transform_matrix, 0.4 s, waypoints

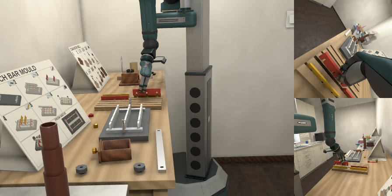R 91 455 68, 25 7 -97, -26 96 0, 3, tips 15 37 124, 21 55 125, 4 55 125. Base. Camera -434 1793 412, 34 -90 -26, -94 -34 -5
matrix: -0.931 -0.264 0.253 0.091 -0.255 0.965 0.068 0.455 -0.262 -0.001 -0.965 0.068; gripper: 0.003; thumb: 0.015 0.037 0.124; index: 0.021 0.055 0.125; middle: 0.004 0.055 0.125
base: 0.000 0.000 0.000

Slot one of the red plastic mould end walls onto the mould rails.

matrix: -0.925 -0.272 0.265 0.089 -0.261 0.962 0.074 0.491 -0.275 -0.001 -0.961 0.131; gripper: 0.001; thumb: 0.017 0.053 0.118; index: 0.020 0.045 0.121; middle: 0.004 0.050 0.122
